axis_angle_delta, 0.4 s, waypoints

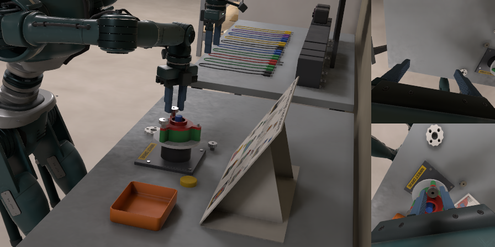R 421 13 957, -1 -1 -100, 58 81 -1, 33. L 440 352 1062, 0 0 -100, 0 -100 0, 110. Base. Camera 841 -1533 1540, -22 90 -37, 96 27 8

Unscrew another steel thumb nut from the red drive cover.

right position: 0.0 0.0 0.0; rotation: 0.00 0.00 -1.00 47.2; gripper: 1.4
left position: 0.0 0.0 0.0
base: 0.0 0.0 0.0
